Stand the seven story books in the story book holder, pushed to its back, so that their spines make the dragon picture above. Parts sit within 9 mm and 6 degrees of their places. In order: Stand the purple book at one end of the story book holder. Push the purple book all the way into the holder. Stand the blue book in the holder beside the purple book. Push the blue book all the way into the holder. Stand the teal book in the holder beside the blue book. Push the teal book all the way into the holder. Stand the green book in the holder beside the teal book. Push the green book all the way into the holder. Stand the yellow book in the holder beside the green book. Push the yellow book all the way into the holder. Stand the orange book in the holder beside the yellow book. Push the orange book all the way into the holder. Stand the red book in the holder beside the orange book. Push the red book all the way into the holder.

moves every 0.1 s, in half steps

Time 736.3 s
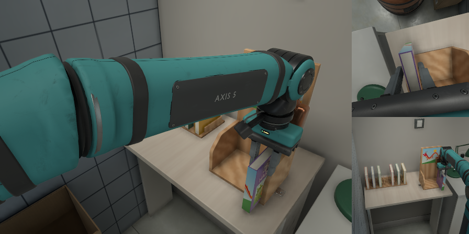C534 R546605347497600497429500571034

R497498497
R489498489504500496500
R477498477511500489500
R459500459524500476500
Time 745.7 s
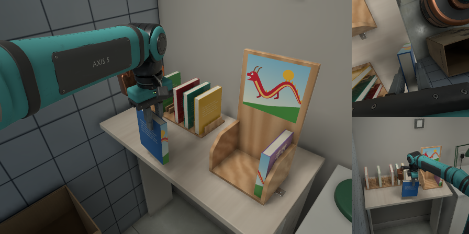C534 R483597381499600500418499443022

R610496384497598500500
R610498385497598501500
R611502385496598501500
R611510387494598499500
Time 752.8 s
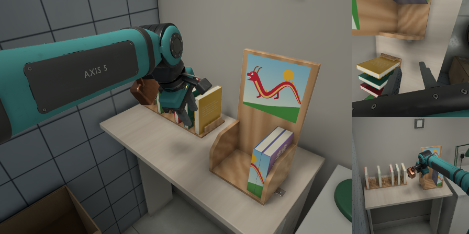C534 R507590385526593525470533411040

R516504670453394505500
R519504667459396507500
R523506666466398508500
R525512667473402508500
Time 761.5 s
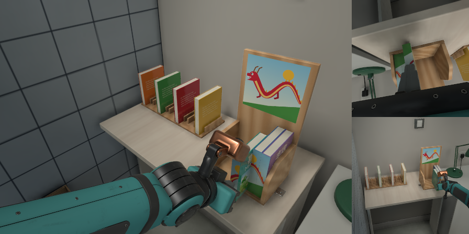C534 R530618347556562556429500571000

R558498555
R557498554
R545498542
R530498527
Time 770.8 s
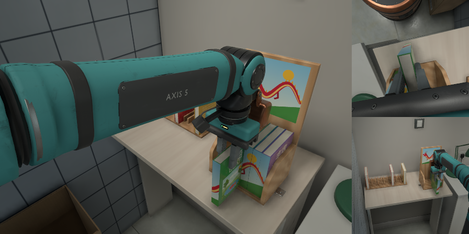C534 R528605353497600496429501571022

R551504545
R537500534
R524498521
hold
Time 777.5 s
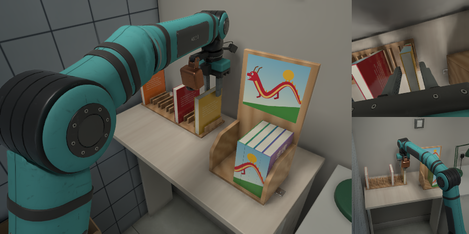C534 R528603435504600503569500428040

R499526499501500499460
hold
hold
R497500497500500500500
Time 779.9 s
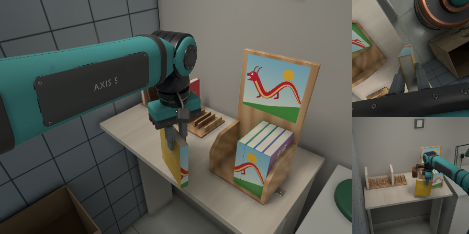C534 R497597361499600499410499456022

R556508445496620500500
R560516451496620501500
R561522456496618500500
R557526464494614498500
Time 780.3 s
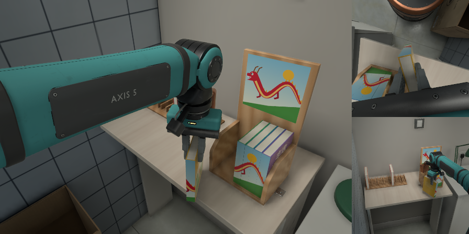C534 R508601352497600498406498533022

R550526469493602498500
R535518480495576498500
R520510487499548498500
R509502495
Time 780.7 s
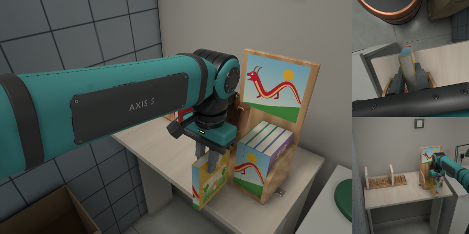C534 R514604348496600496427500569022

R503498497500508500500
R500496497500502500500
hold
hold
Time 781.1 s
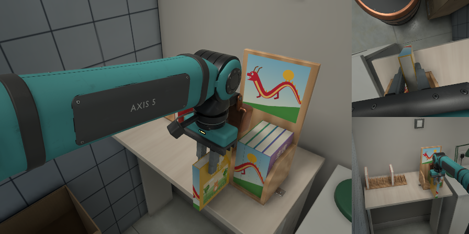C534 R514604348496600496430500571022

R503496503
R509496508
R523496522
R537496534500500497500
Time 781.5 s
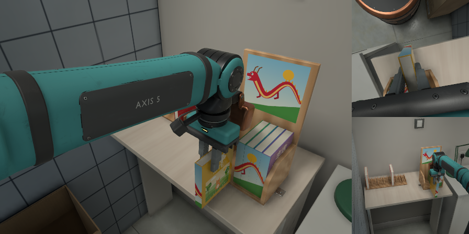C534 R516604350496600496430500571022

R551500545
R558502549499500496500
R558504549
R553502546499500499500
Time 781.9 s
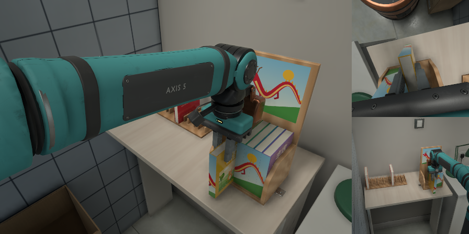C534 R526605359497600496430501571022

R538500535
R524498521
hold
R504498501500500497512
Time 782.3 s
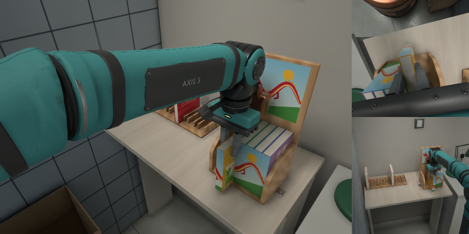C534 R530606363497600495430501571022

hold
hold
hold
R496498496
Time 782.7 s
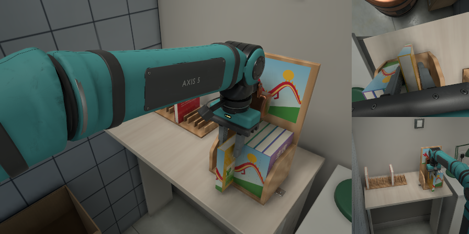C534 R530606363498600495430502571034

R489498489504500496500
R477498478511500489500
R460500461524500476500
R447502445537500463500
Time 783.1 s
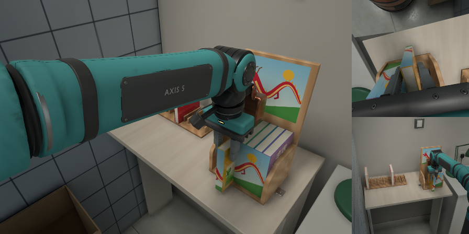C534 R526606359506600503430502571034

R444512442549500453500
R456528454559500443500
R470544471566500436500
R486554486567498434500
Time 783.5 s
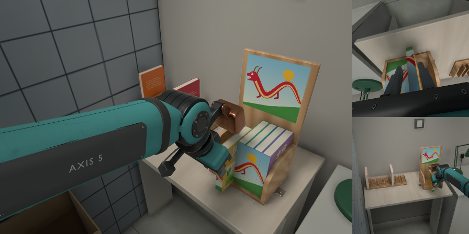C534 R520611352537586535430501572034

R493552493561498440466
R497538497546498455500
R499522501529498473500
R504510507515500487500
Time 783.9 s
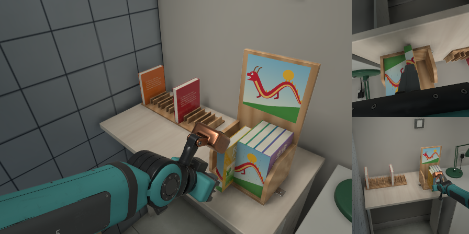C534 R519618352555564554430500571000

R517504517506500494500
R534500531
R548498545
R557498553
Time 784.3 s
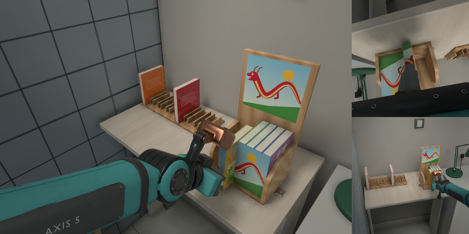C534 R525618357556561555430500571000

R557498553
R544498541
R530498524
R514496511
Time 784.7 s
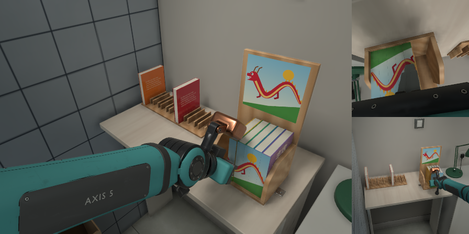C534 R532618364556562555430500571000

hold
hold
R501500499
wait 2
R497496494
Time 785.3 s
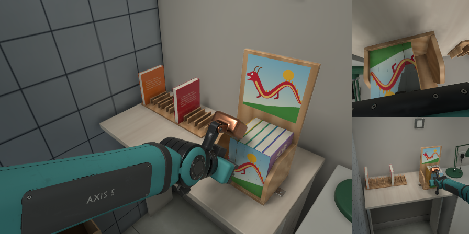C534 R532618364556562555430500571000

R490490487
R472472478493492493500
R450450465483482486500
R428430479466466475500
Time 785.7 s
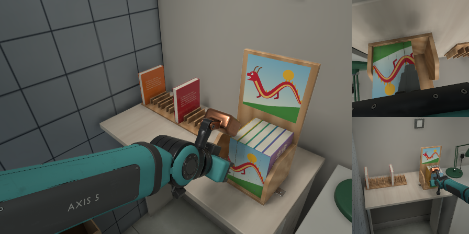C534 R528615362556562555427505568000

R415418506452452466500
R405416546440440464500
R399414576435434465540
R391420596432430470500
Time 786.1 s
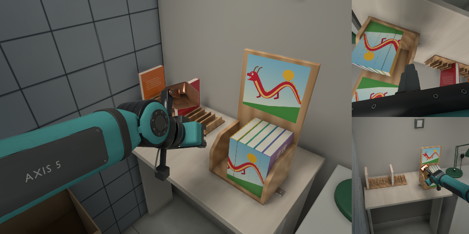C534 R513601366552568552415538537000

R388424605432428473500
R385440609431424476500
R384460608433420478500
R382480608435416482500
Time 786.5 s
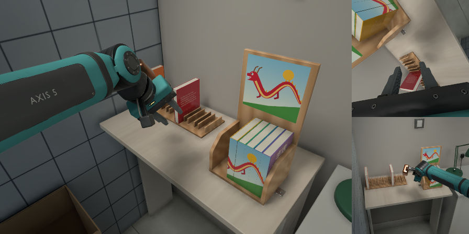C534 R492590386543581541421555473040

R383494609438414485500
R385500613441412489500
R391504617445410491500
R411502632449410494500
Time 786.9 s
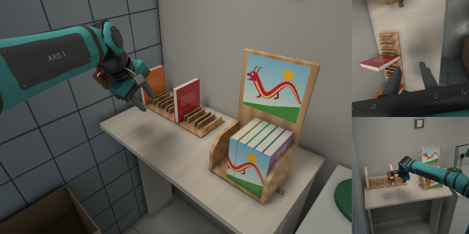C534 R473590405531590530453542422040

R434502648453410497500
R460502664457414499500
R480504671462418500500
R493502673466422503500
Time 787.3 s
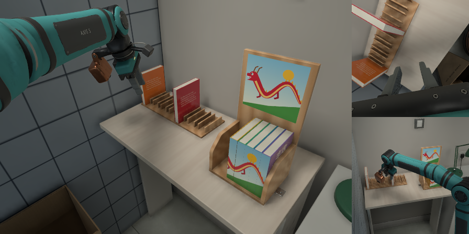C534 R466590432520596519499519402040

R498502673470424504500
R499502670474424507500
R500506668477426507500
R504508663482430506500
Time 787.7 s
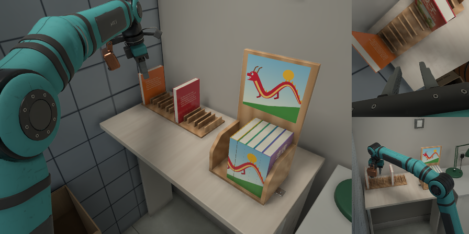C534 R466591461510599509541505409040

R507512657485436505500
R514516649489444503500
R521520634492458502500
R526520611497474500500
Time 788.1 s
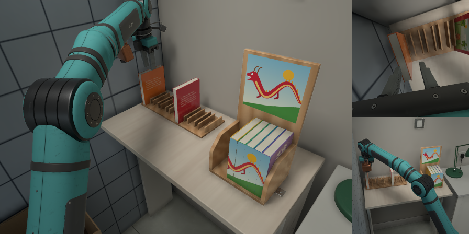C534 R468593483505600505566500425040

R525514572
R520506538
hold
R503498503500500500500
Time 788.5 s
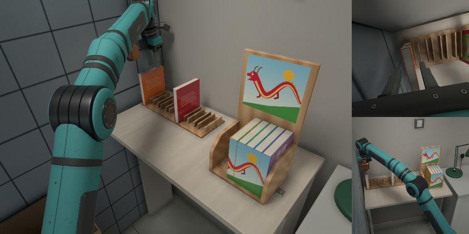C534 R472595493505600505569500428040

hold
hold
hold
R497514497
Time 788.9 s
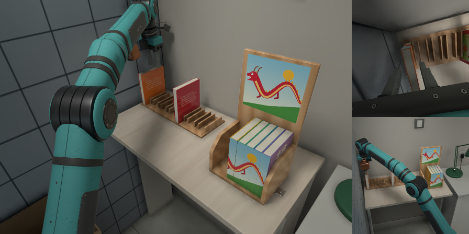C534 R472595493505600505569500428040

R497534500
R497552500
R497556500
R497544497
